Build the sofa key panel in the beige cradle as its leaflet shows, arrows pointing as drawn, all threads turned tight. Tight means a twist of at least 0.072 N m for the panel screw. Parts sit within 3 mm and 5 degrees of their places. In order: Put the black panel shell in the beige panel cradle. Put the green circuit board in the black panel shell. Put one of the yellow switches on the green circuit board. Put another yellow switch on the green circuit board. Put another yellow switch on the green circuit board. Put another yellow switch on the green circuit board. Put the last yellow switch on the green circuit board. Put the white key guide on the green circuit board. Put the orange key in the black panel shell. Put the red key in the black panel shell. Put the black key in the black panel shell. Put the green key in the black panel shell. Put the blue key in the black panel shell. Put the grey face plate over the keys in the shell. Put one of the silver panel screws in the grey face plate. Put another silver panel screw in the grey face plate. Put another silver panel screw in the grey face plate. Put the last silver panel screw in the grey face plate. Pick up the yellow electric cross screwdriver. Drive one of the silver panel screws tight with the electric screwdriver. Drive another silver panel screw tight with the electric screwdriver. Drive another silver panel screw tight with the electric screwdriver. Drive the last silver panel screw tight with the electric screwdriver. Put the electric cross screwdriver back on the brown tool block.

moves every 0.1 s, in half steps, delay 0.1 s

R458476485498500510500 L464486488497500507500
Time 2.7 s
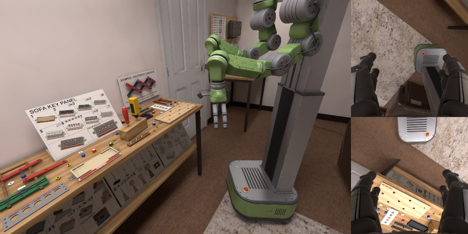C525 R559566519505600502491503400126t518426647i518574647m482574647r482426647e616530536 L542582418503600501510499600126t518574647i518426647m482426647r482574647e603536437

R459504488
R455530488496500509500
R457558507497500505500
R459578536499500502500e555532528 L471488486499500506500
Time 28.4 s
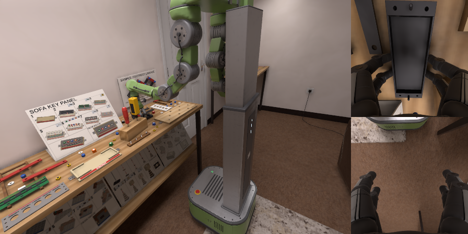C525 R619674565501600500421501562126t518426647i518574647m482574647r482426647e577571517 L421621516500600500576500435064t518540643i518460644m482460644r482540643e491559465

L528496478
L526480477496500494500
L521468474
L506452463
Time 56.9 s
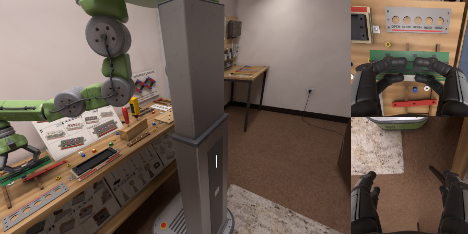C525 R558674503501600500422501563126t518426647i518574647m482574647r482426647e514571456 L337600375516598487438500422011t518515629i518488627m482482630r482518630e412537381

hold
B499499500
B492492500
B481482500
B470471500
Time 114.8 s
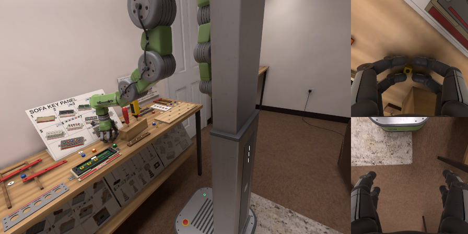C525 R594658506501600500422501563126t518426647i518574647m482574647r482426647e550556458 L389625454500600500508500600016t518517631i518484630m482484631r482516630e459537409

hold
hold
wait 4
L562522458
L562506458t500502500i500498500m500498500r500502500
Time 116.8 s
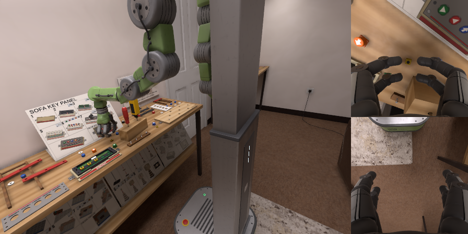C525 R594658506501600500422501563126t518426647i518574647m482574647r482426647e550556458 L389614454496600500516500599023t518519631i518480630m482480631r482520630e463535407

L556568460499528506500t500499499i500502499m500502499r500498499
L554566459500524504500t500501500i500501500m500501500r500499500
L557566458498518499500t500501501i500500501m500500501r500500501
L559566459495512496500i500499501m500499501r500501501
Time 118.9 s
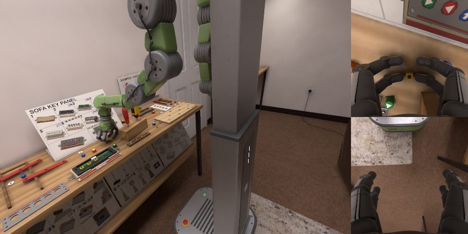C525 R594658506501600500422501563126t518426647i518574647m482574647r482426647e550556458 L386623455482598508541500591015t518515631i518484631m482484631r482516630e467540404

Lt500497500i500505500m500505500r500495500
Lt500498500i500504500m500504500r500496500
Lt500500499i500501500m500501500r500499500
Li500502499m500503498r500498498
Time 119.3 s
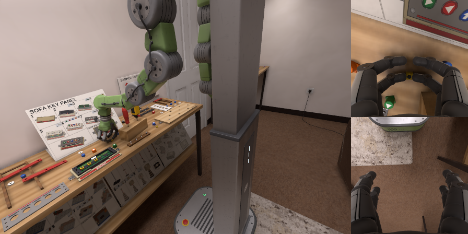C525 R594658506501600500422501563126t518426647i518574647m482574647r482426647e550556458 L386623455482598508541500591008t518512631i518488630m482487631r482513631e467540404

hold
Li500501499
hold
hold
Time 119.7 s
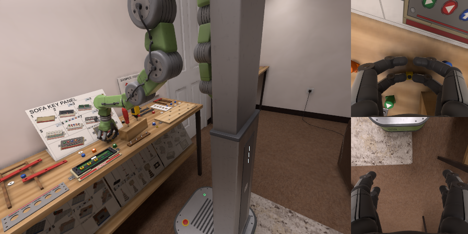C525 R594658506501600500422501563126t518426647i518574647m482574647r482426647e550556458 L386623455483598508541500591008t518513630i518489629m482487630r482513630e467540404

hold
hold
hold
hold
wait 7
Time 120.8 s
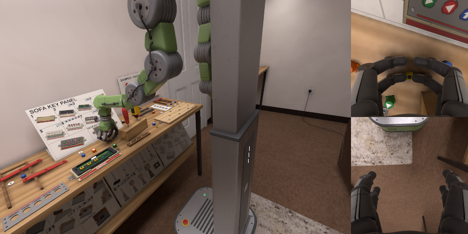C525 R594658506501600500422501563126t518426647i518574647m482574647r482426647e550556458 L386623455483598508541500591008t518513630i518489629m482488630r482513629e467540404

hold
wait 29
L567544456
L564528457
L561508455493496490500
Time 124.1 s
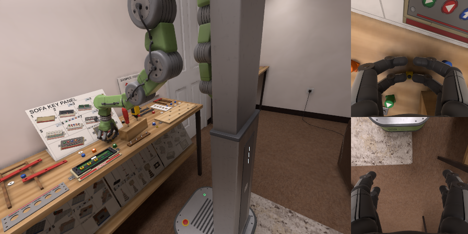C525 R594658506501600500422501563126t518426647i518574647m482574647r482426647e550556458 L386623455483598508541500591008t518513630i518489629m482488630r482513629e468540404

L561502449493490490500
L561504431493470490500
L561512412492450489500
L561524394493434488500
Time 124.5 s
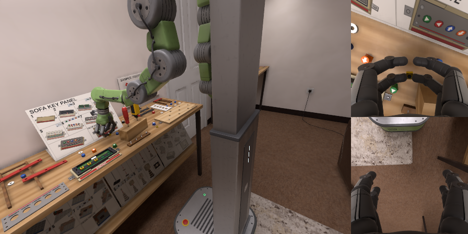C525 R594658506501600500422501563126t518426647i518574647m482574647r482426647e550556458 L386610451480598506526499597008t518513630i518489629m482488630r482513630e472538400

L559536384493426490500
L556544380495422491500
L552542383495422491500
L550540389495424491500
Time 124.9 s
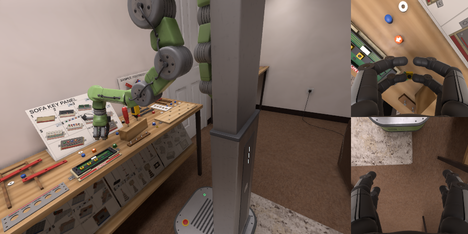C525 R594658506501600500422501563126t518426647i518574647m482574647r482426647e550556458 L388609432481598496473498596008t518513630i518489629m482488630r482513630e477540394

L545540395494428493500
L540538410496438494500
L536534427496450494500
L533530443496466494500
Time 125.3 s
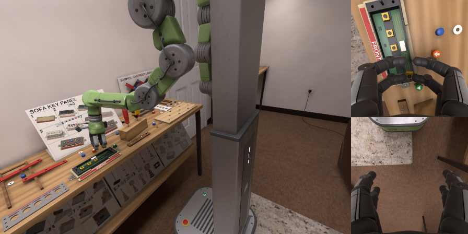C525 R594658506501600500422501563126t518426647i518574647m482574647r482426647e550556458 L390611416486598489434499575008t518513630i518489629m482488630r482513630e479541392

L529526456497484496500
L527522471499494497500
L525518481
L522516486
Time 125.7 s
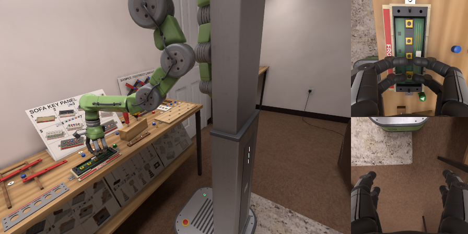C525 R594658506501600500422501563126t518426647i518574647m482574647r482426647e550556458 L392613408488598486422500563008t518513630i518489629m482488630r482513630e481542390

hold
hold
hold
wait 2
L519514493
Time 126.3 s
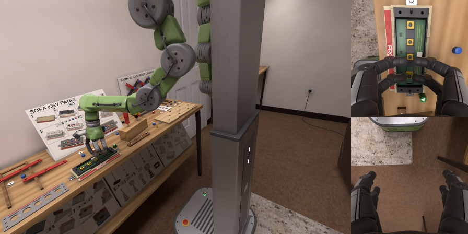C525 R594658506501600500422501563126t518426647i518574647m482574647r482426647e550556458 L392613408488598486422500563008t518513630i518489629m482488630r482513630e481542390

L517512492
L519514491
hold
hold
hold
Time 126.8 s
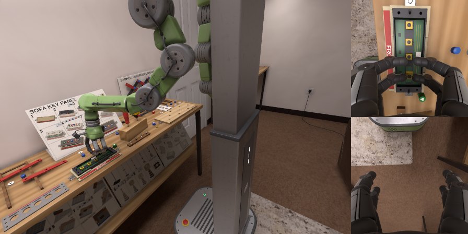C525 R594658506501600500422501563126t518426647i518574647m482574647r482426647e550556458 L391613408488598486422500563008t518513630i518489629m482488630r482513630e480542390

L521526488499498497500
L521536488
L523538489
L521532488
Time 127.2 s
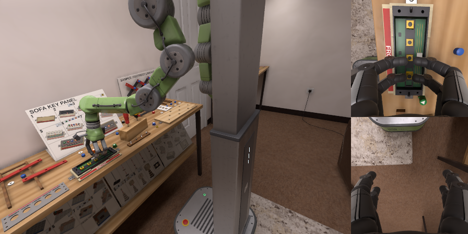C525 R594658506501600500422501563126t518426647i518574647m482574647r482426647e550556458 L391616408488598485422500562008t518513630i518489629m482488630r482513630e480542390

L520528490
L520526490
L519524491
L519522491499498497500
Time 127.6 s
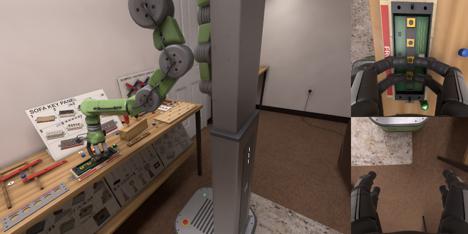C525 R594658506501600500422501563126t518426647i518574647m482574647r482426647e550556458 L391619407488598485422500562008t518513630i518489629m482488630r482513630e480543391

hold
hold
L522516490t500501500i500498500m500500499r500499500
Lt500503501i500496501m500497501r500502501
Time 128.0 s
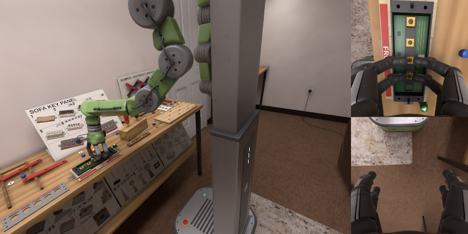C525 R594658506501600500422501563126t518426647i518574647m482574647r482426647e550556458 L391619408488598485421500562008t518513630i518489629m482488630r482513630e479543391

Lt500504501i500494501m500495501r500504501
Li500495501m500495501
hold
Lr500502500
